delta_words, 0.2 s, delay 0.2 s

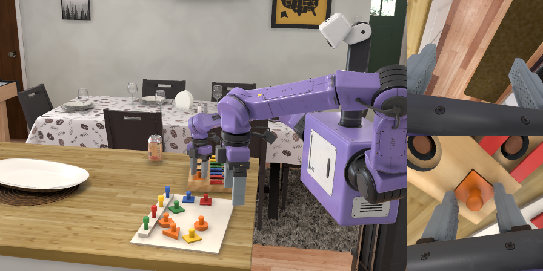R -7 690 1741, 0 100 0, 77 0 -63, 46. L 82 453 1030, 0 100 0, 13 0 -99, 94. Base. Camera 757, 1 29 96, 100 -2 0

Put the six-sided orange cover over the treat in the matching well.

R left 7 up 36 near 20 tipaway 0 B500500500
